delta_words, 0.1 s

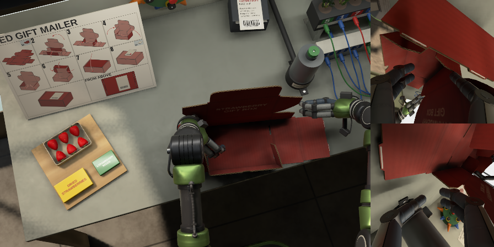R 366 1310 465, -82 51 24, -55 -63 -54, 26, tips 0 -20 144, 12 22 146, -12 23 146. L 71 1270 354, 46 88 12, -47 13 87, 69, tips 0 43 145, 12 -43 147, -12 -43 147. Base. Camera 2168, 0 95 30, 100 0 0

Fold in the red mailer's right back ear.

R left 10 down 9 away 15 tipnear 2 cw 3 tipleft 8 close 1t500499502i500498500m500499501 L right 1 down 15 near 2 tipnear 3 tipright 1 open 10t500509501i500500500m500500500 B500500500
